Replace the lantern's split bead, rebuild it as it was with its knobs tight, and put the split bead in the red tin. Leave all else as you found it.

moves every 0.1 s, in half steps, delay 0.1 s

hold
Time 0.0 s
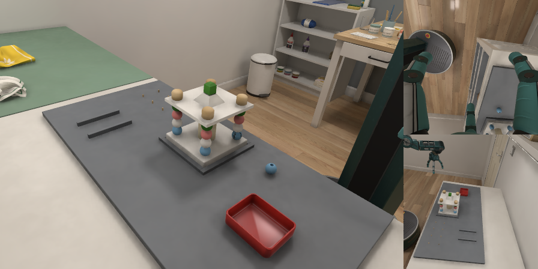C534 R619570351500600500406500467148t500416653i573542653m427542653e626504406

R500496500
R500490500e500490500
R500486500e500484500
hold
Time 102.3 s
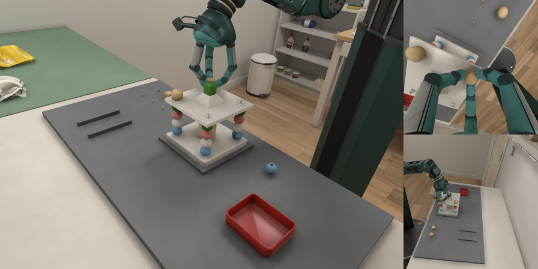C534 R509568412500600500578500562020t500481652i516509652m484509652e580524452

R500498500500478500500t500509496i487492493m513493493
R500500500500442500500
R500500500500406500500
R499500502500388500500
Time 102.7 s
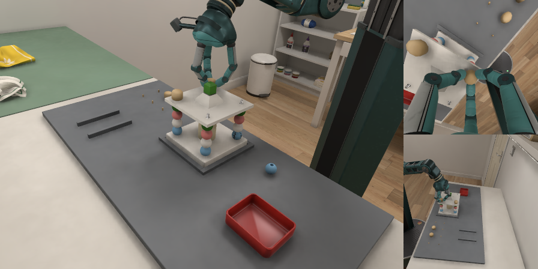C534 R509568412500600500565500576020t500481652i516509652m484509652e579524452

R500500500500384500500t500511495i485491491m514492492
R500500500500382500500t500513494i483490490m516491491
R500498500500386500500t500510495i486492492m513493493
R500498500500410500500t500503499i495497498m505497498
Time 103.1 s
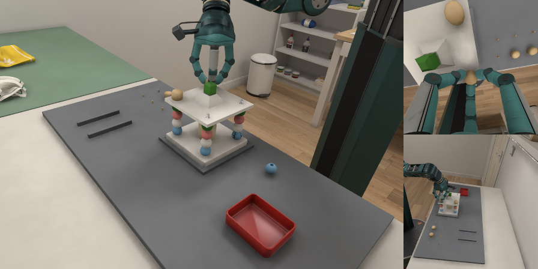C534 R509568412500600500490500599020t500481652i516509652m484509652e569522450

R500498500501442498500t500499500i501500500m499500500
R500500500501486498500t500498500i501501500m499501500
R500500500500530500500t500498500i501501500m499501500
R500500500500572500500t500498500i502501500m498501500
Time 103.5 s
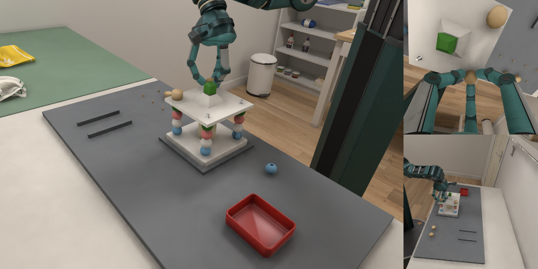C534 R509568412500600500448500586024t500480652i517510652m482510652e561520448

R502500501500602500500t500495500i505503500m496503500
R502500501500614500500i505503500
R502500501499618502500t500502500i497498500m502499500
R500500500499618502500i496498500
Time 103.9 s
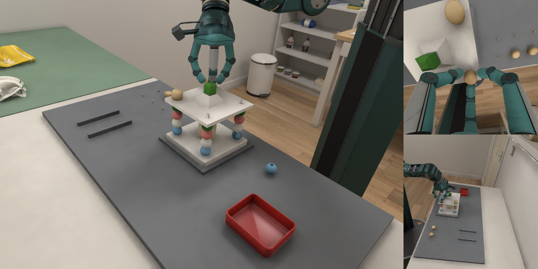C534 R509568412501600500510500600032t500475652i521512652m479512652e571523451

R501500498499610502500
R499498497499578502500t500504500i496498500m504498500
R501500498500540500500t500504500
R500500500500508500500t500499500i499499499m501499499
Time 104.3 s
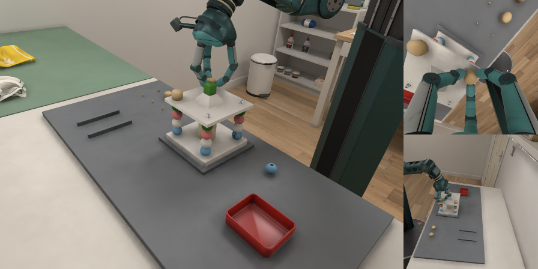C534 R509568412500600500574500567024t500479652i518510653m482510652e580524452

R500502500500484500500t500504498i493496496m507496496
R500502500500444500500t500509495i486492492m513492492
R500500500501406498500t500513494i483490490m517490490
R500500500500386500500i483490490
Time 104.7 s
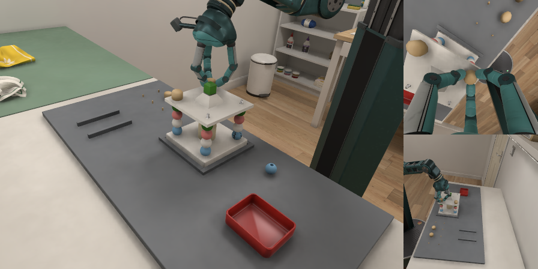C534 R509568412500600500566500575021t500481652i516509652m484509651e579524452

R500498500500382500500t500514493i482489489m518490490
R500498500500382500500
R500498500500386500500t500510495i486492492m513492493
R498498499498410499500t500503499i495497498m505497498
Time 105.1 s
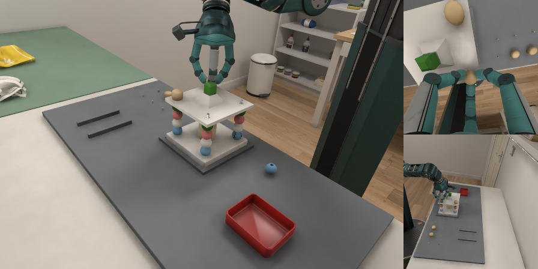C534 R509568412500600500490500599020t500481651i516509651m484509651e569522450

R500498500499442497500t500499500i501500500m499500500
R500498500500488500500t500499500i501501500
R500500500502530501500t500498500i501501500m499501500
R500500500502572501500t500498500i502501500m499501500
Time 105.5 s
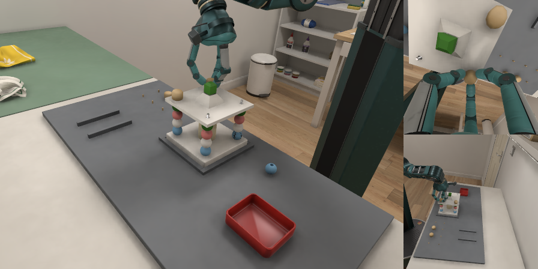C534 R509568412500600499449500586024t500480652i517510652m482510652e562520448

R500500500500602500500t500496500i503502500m497502500
R502500501500614500500m497502499
R502500501500616500500t500501501i498499501m501499501
R501500498499616502500t500503501
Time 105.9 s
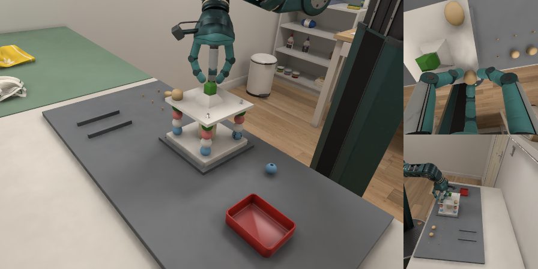C534 R509568412500600501510499599030t500476652i520511652m480512651e571523451

R501500498499610502500
R501500498499578502500t500505500i497498500m504497500
R499500497499542502500t500504499i495497498m505497498
R500500500500508500500t500508496i488493494m512493494
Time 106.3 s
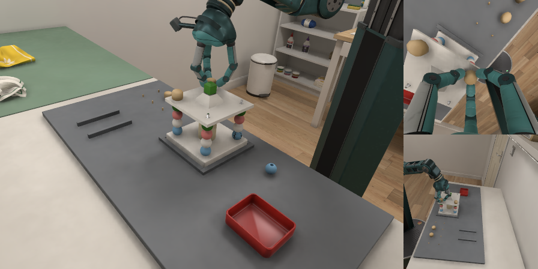C534 R509568412500600500574500568024t500479653i517510653m482510653e579524452

R500500500500484500500t500510495i484491491m515492492
R500500500500444500500
R502500501500406500500m514492492
R500500500500386500500m514492492
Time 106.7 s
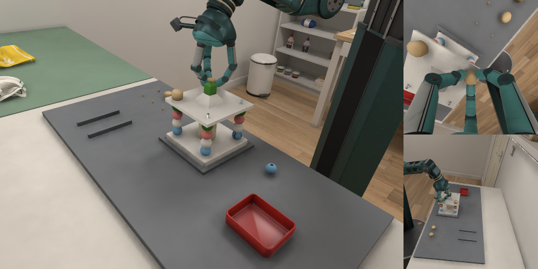C534 R509568412500600500566500575020t500482651i516509652m483510652e579524452

R500500500500382500500t500511495i483490491m516491491
R500500500500382500500t500512494i481489489m518490490
R500498500501386498500t500510495i485491492m514492492
R500498500501410498500t500503499i495497498m505497498
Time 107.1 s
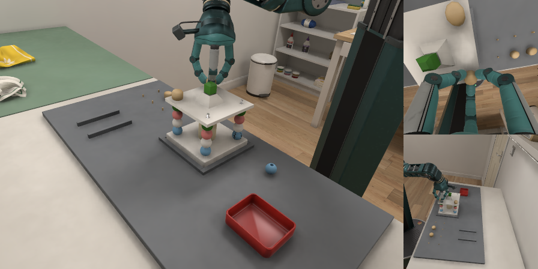C534 R509568412499600500489500599020t500482651i515509652m484509652e569522450

R499500502499442497500t500499500i501500500m499500500
R499500502498488499500t500498500i501501500
R499500502500530500500t500498500i502501500m499501500
R501500503502572501500t500498500i502501500m499501500
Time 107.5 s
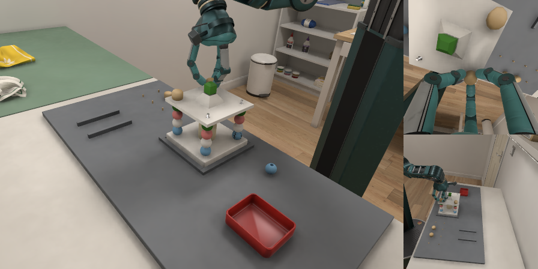C534 R508568412500600500449500586024t500480652i517510652m482510653e561520448

R500500500500602500500t500494500i506503500m495503500
R501500498500616500500t500493500
R501500498500616500500t500501501i497498500m503498500
R502500501499616502500i496498500m504498500
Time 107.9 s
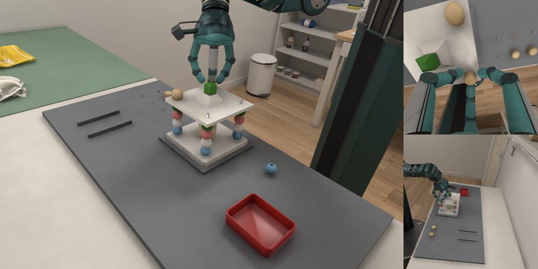C534 R508568412501600500510499599034t500474652i521512652m478513652e571523451

R502500501499610502500t500507500i495497500m504497500
R501498498499578502500t500506500i496498500m504497500
R499498497499542502500t500503498i496498498m504497498
R500500500500516500500t500507496i489494494m511494494
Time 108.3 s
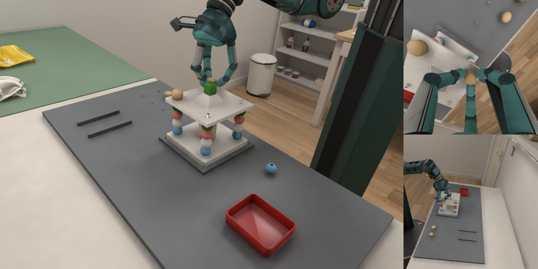C534 R509567412500600500574500567024t500480653i517510653m482510653e579524452

Rt500510495i485492492m514492492
hold
Rm514492493
Ri486492492m514492492
R498500499500492500500t500510496m515492492
